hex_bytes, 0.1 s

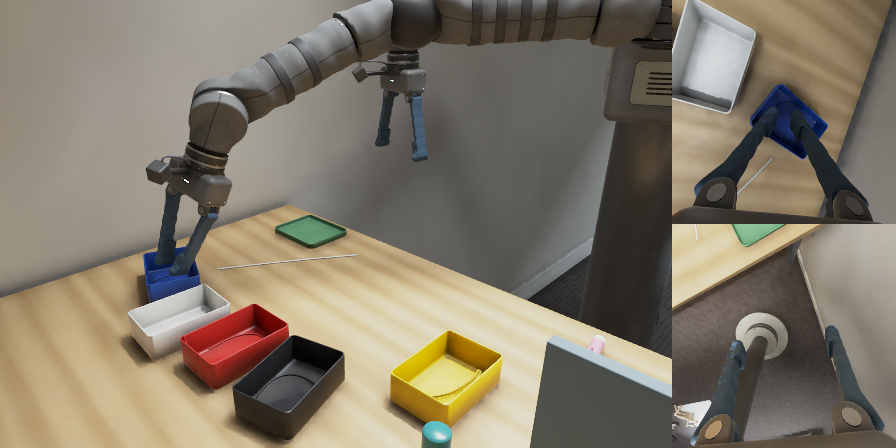R 130 290 1084, 0 100 0, -47 0 88, 124. L -267 379 750, -37 92 -11, -76 -23 61, 20. Camera 1233, -1 39 92, 100 2 0

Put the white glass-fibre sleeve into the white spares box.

8008008008008008000007C87F275D83D7DB799BD6
